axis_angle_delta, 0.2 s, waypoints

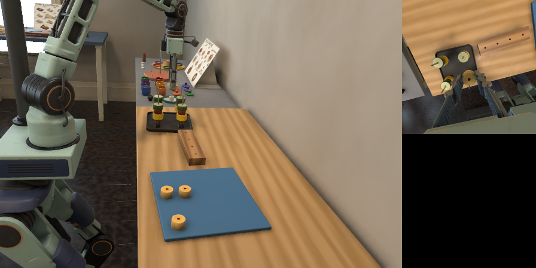R 419 331 209, 1 -1 -100, -1 -100 1, 35. Base. Camera 278 -940 578, 20 89 -42, 98 -17 9

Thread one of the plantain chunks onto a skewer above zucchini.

position: -3.8 9.1 -0.3; rotation: 0.30 -0.04 0.95 0.6; gripper: 2.5
base: 0.0 0.1 0.0
